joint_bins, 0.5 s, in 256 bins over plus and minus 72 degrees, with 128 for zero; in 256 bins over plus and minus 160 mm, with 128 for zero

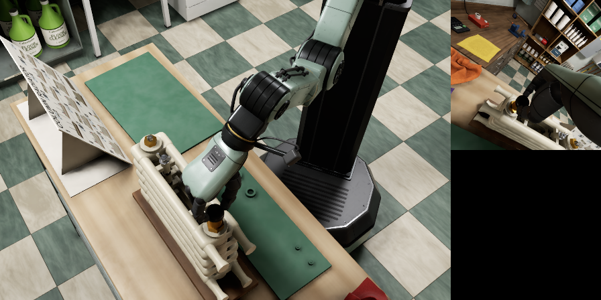R joints 7 42 84 -15 -91 21, 789 -127 305, 0 0 -100, 84 -54 0, 16, tips 20 31 149, 21 78 150, 9 54 75, -14 51 67. Torso joints 792. Base. Camera 1227 77 1126, -56 -23 -79, -38 93 0

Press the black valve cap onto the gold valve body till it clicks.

128 128 128 128 128 128 41 124 95 140 122 162 142 128 128 128 128 128 128 128 128 128 128
